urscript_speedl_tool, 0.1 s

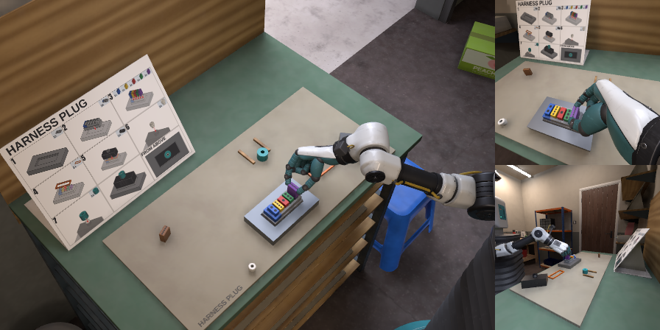R 125 1156 799, -43 79 -44, -71 0 70, 13, tips 15 27 124, 15 64 125, 6 45 63, -10 43 56, -22 42 51. Base. Camera 1247, 1 80 60, 100 -1 0

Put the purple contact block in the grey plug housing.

speedl(in_tool([-0.017, -0.001, 0.017, -0.05, -0.03, 0.02]), a=5)
rq_move(255)
set_thumb([0.000, 0.000, 0.000])
set_index([0.000, 0.000, 0.000])
set_middle([0.000, 0.000, 0.000])
set_ring([0.000, 0.000, 0.000])
set_little([0.000, 0.000, 0.000])
set_base([0.000, 0.000, 0.00])
